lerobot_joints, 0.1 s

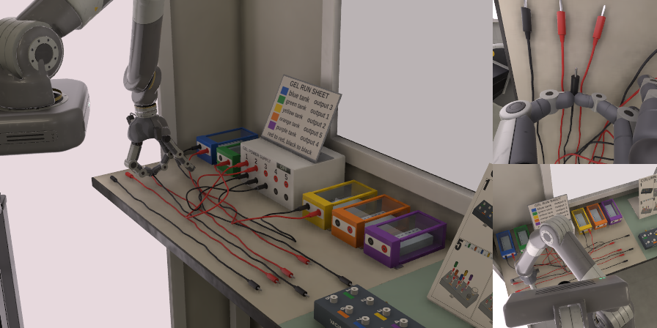R joints -42 59 23 109 126 -28 -87, 296 437 818, 4 2 -100, 89 45 4, 0, tips 0 -13 158, 30 106 171, 0 9 160, -30 106 171. Torso joints 888. Base. Camera 293 -1493 1590, 13 92 -36, 99 -14 -1
{"j1.pos": -42.2, "j2.pos": 58.7, "j3.pos": 23.3, "j4.pos": 109.0, "j5.pos": 125.7, "j6.pos": -27.7, "j7.pos": -87.0, "grip.pos": 0, "thumb_x.pos": 0.0, "thumb_y.pos": -12.7, "thumb_z.pos": 157.7, "index_x.pos": 30.3, "index_y.pos": 106.1, "index_z.pos": 170.5, "middle_x.pos": 0.0, "middle_y.pos": 8.7, "middle_z.pos": 160.0, "ring_x.pos": -30.3, "ring_y.pos": 106.3, "ring_z.pos": 171.3, "t1.pos": 888.0, "forward.pos": 0.0, "left.pos": 0.0, "turn_left.pos": 0.0}

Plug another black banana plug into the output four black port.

{"j1.pos": -41.8, "j2.pos": 58.4, "j3.pos": 23.6, "j4.pos": 109.2, "j5.pos": 125.9, "j6.pos": -28.0, "j7.pos": -87.2, "grip.pos": 0, "thumb_x.pos": 0.0, "thumb_y.pos": -8.7, "thumb_z.pos": 155.7, "index_x.pos": 30.3, "index_y.pos": 98.1, "index_z.pos": 175.5, "middle_x.pos": 0.0, "middle_y.pos": 2.7, "middle_z.pos": 157.0, "ring_x.pos": -30.3, "ring_y.pos": 108.9, "ring_z.pos": 169.9, "t1.pos": 888.1, "forward.pos": 0.0, "left.pos": 0.0, "turn_left.pos": 0.0}
